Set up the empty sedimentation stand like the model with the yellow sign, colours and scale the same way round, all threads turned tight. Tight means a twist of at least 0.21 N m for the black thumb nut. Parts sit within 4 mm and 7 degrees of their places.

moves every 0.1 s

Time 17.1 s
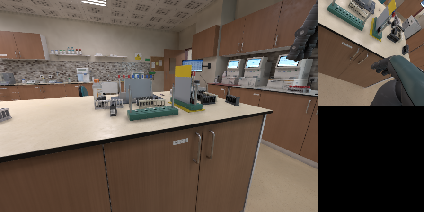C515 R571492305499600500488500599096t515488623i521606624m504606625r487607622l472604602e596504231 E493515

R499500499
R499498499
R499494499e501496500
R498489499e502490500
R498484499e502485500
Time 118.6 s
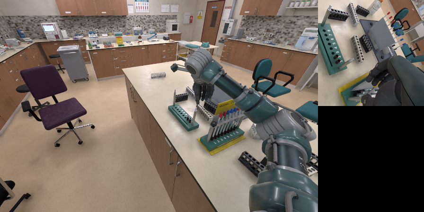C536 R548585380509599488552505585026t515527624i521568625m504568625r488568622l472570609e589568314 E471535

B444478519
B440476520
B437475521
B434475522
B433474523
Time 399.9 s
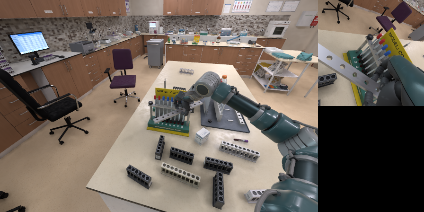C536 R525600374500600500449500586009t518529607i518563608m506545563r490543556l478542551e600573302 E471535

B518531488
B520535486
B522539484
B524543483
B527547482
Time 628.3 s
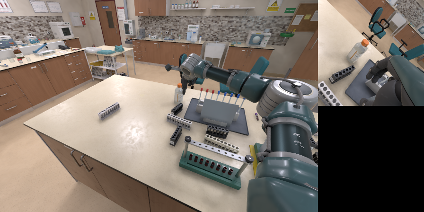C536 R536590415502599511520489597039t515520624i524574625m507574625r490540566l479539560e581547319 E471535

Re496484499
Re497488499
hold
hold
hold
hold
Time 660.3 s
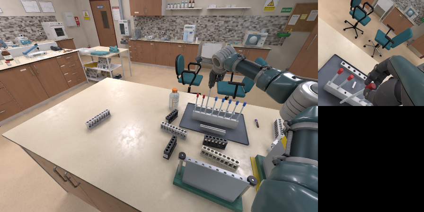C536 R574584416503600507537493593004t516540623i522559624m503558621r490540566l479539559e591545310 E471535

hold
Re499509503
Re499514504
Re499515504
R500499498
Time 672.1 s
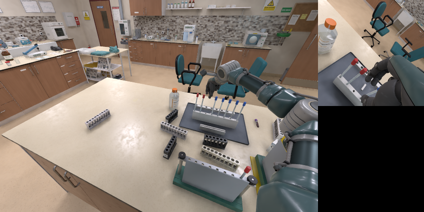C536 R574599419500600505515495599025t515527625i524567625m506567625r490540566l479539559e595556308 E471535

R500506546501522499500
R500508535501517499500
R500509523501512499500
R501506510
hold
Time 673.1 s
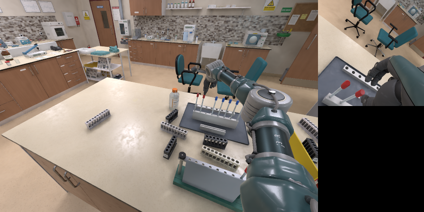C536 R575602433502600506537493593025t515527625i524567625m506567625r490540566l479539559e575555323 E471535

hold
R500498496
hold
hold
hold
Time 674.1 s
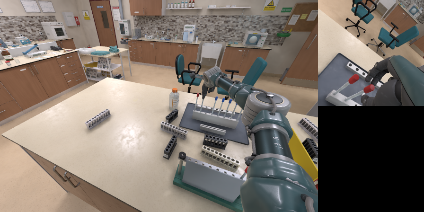C536 R574611432502600506537493593025t515527625i524567625m506567625r490540566l479539559e576558323 E471535

hold
hold
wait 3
R500498497
hold
hold
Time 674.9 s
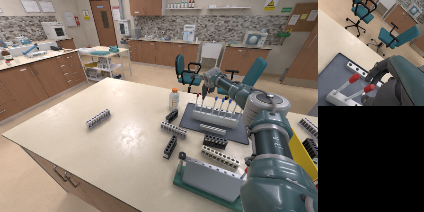C536 R574611432502600506537493593025t515527625i524567625m506567625r490540566l479539559e576559323 E471535

hold
Rt500507500i498497500m499497501
Rt501509499i498494499m499494498
Rt501509499m499494498
Rt501510498i500494498m499494498
Rt501509498i500494498m499495497
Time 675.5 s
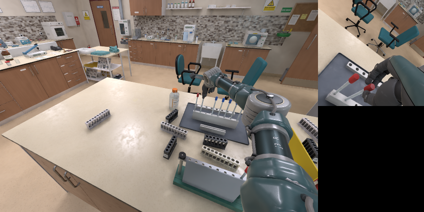C536 R574611432502600506537493593010t516536624i522561624m505561623r490540566l479539559e576559323 E471535

Rt501509498i500494498m499495498
Rt501511497i499494498m499495497
Rt500511496m500495497
Rt500512496
Rt500511496
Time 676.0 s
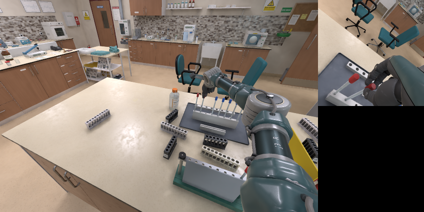C536 R574611432502600506537493593004t516540623i522559623m503559622r490540566l479539559e576559323 E471535

hold
hold
R499487497
R499475497e496490502
R499468497e495487502
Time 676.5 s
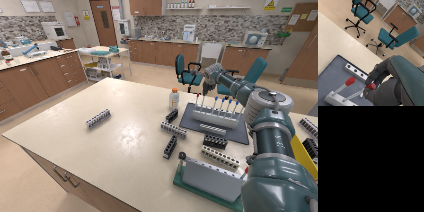C536 R574604432502600506537493593004t516540623i522559623m503560622r490540566l479539559e576556322 E471535

R499466497
R499464497
R498462497
R499465497
R499471497
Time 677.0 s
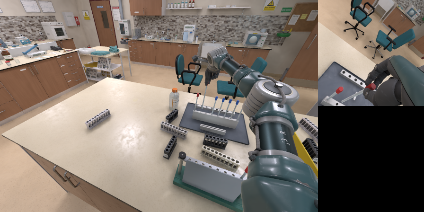C536 R574586432502600506537493593004t516540623i522559623m503560622r490540566l479539559e574549323 E471535

R499483497
R499493497
hold
hold
R497492490
R494485483
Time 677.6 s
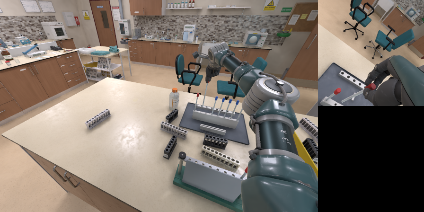C536 R573582431502600506537493593004t516540623i522559623m503560622r490540566l479539559e575548322 E471535

R492482474
R491485468
R491489470e520499487
R493493478e513498490
R495497488
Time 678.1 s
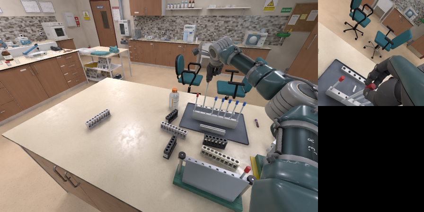C536 R569576419502600507537493593004t516540623i522559623m503560622r490540566l479539559e586547315 E471535

hold
hold
hold
B499499500
B494495500
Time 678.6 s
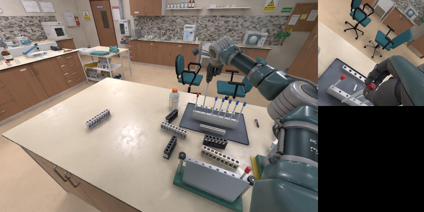C536 R569576418502600506537493593004t516540623i522559623m503560622r490540566l479539559e587547314 E471535

B484487501
B473477501
B464469501
B458464501
B456462501
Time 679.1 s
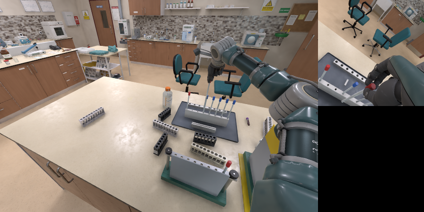C536 R571576418502600506537493593004t516540623i522559623m503560622r490540566l479539559e588547313 E471535

B458464502
R494499499500500499500 B464469502
B472476502
B482484501
B493493500
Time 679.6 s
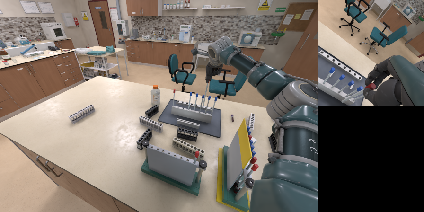C536 R568576418502600506537493593004t516540623i522559623m503560622r490540566l479539559e585547315 E471535

hold
hold
hold
hold
hold
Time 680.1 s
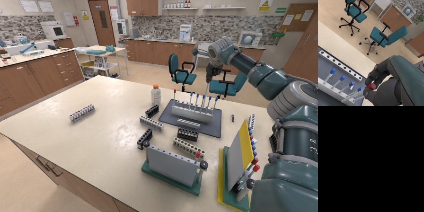C536 R569576418503600506537493593004t516540623i522559623m503560622r490540566l479539559e588547314 E471535

hold
hold
hold
R494498487500491500500
R491496476500482500500
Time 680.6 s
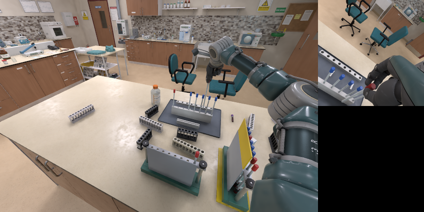C536 R568576416502600506532493594004t516540623i522559623m503560622r490540566l479539559e589548312 E471535

R489494466500475500500
R487494462500471501500
R484494462500469501500
R483494462499468501500
R482494462499468500500
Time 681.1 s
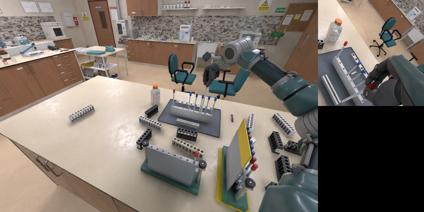C536 R561574399499600506482494598004t516540623i522559623m503560622r490540566l479539559e601554301 E471535

R483495462499468500500
R484495461499468501500
R484495461499468501500
R484495461499469500500
R483495461499469500500
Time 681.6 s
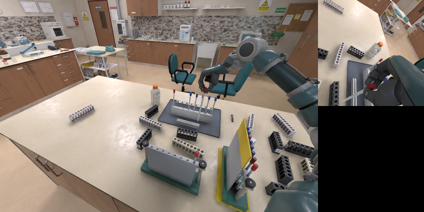C536 R553572379497600503431495573004t516540623i522559623m503560622r490540566l479539559e606557294 E471535

R483495461499468501500
R483494462499468501500
R483495462499468500500
R483495461499468500500
R483495461498468499500
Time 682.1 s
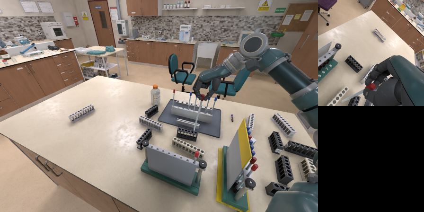C536 R544570360496600500403496523004t516540623i522559623m503560622r490540566l479539559e606558293 E471535

R482495461498468499500
R482495462499468500500
R483496462499469500500
R483496461499469499500
R483497461499469499500
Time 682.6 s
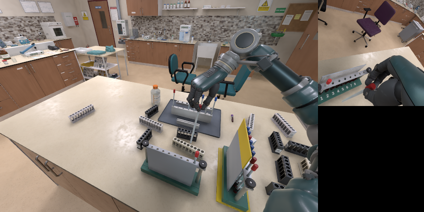C536 R536568340499600496406497467004t516540623i522559623m503560622r490540566l479539559e604556297 E471535

R484499464499470499500e493493508
R486501468499473499500e494492506
R489503474499479500500
R492506481499486500500
R496505489499492500500
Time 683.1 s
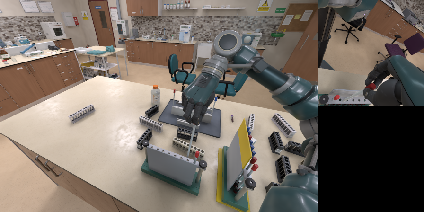C536 R530569326501600495428498431004t516540623i522559623m503560622r490540566l479539559e602553301 E471535

hold
R499499498
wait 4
R499500499
hold
hold
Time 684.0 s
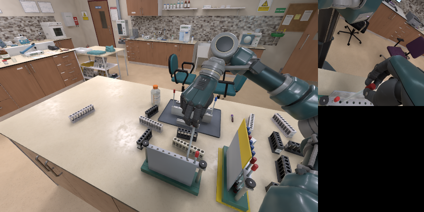C536 R529570325501600495430497429004t516540623i522559623m503560622r490540566l479539559e601553301 E471535

hold
R500500498
R501500497501500499500
hold
R500501497
R499503498
R499505498
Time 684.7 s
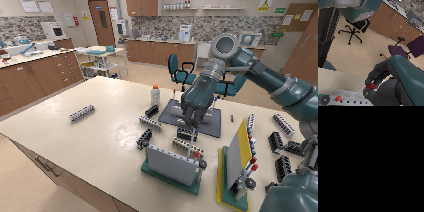C536 R530571325502600495430498429004t516540623i522559623m503560622r490540566l479539559e601553301 E471535

R500505498
R500505498
R499504498
hold
hold
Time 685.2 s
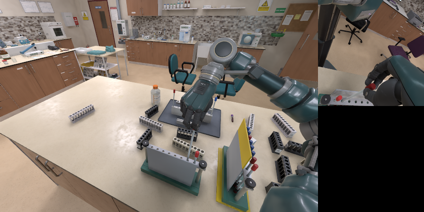C536 R530573325502600495430498429004t516540623i522559623m503560622r490540566l479539559e602554300 E471535

hold
R500512498
R500526498
R500535498
R499538499
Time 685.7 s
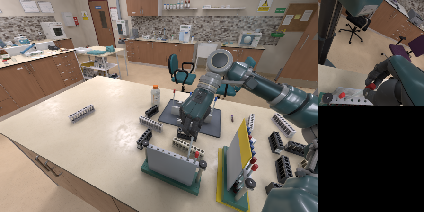C536 R530582325502600495430498429004t516540623i522559623m503559622r490540566l479539559e604556298 E471535

R499539499
R499539498
R499536498
R500532498
R500524499
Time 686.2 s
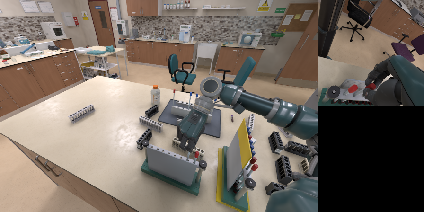C536 R530603325502600495430498429004t516540623i522559623m503559622r490540566l479539559e605559296 E471535

R499516498
R499507498
hold
hold
Rt500508497i500496499m500496498
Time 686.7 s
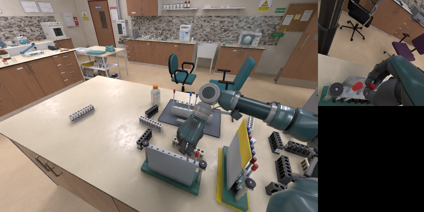C536 R530607325502600495430498429004t516540623i522559623m503559622r490540566l479539559e605559295 E471535

R499498499t500503499i500499499m500499499
R499497499t500499500i500501500m500501500
R499496498t500499500
R500493498t500498500i500502500m500502500
R500489499500501500500t500498500i500503500m500502500
